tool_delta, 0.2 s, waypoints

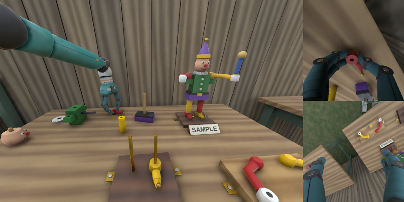R 480 -162 135, 0 100 0, -91 0 42, 126, tips 0 -75 146, 12 74 147, -12 74 147. L -207 255 501, 13 99 -10, 61 -1 79, 22, tips 0 18 146, 12 -19 147, -12 -22 147. Base. Head 25 22. Camera 1060, 0 38 93, 100 0 0

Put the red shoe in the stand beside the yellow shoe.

R500500500 L497500485500500500485t500492497i500506498m500507498 B500500500 E499500
